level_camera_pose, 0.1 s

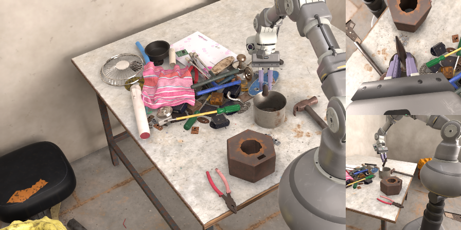R 232 1215 1457, -3 90 -43, -99 3 13, 19. Camera 2104, -5 67 74, 100 8 0
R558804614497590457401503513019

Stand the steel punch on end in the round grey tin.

R564806617496585448400500508000
